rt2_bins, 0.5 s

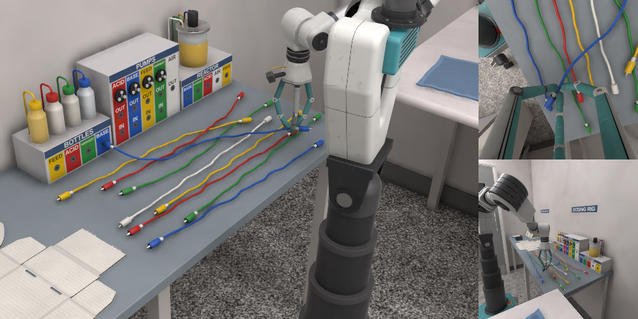R 298 -402 849, -1 0 -100, 48 -88 0, 7, tips 0 -7 200, 9 7 200, -8 9 198. Base. Camera -275 1092 1795, 37 -75 -55, -89 -46 3

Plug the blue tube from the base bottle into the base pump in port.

0 145 112 135 127 127 203 255 128 128 128 128 128 128 128 128 128 128 128 128
